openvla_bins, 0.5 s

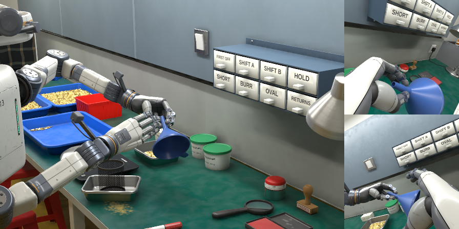R -124 42 1612, -1 2 100, 87 -50 2, 96, tips 15 -30 113, 21 123 113, 4 123 114, -13 123 111, -29 118 91. L -28 29 1768, 32 73 -61, -95 28 -17, 8, tips 15 -37 123, 24 -59 124, 6 -60 124, -10 -43 56, -22 -42 51. Camera 722, -2 -96 -28

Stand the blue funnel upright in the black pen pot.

127 124 139 159 126 126 255 128 128 128 128 128 128 128 128 128 128 128 128 128 128 128 94 115 128 70 137 165 0 128 128 128 128 128 128 128 129 128 128 128 128 128 128 128
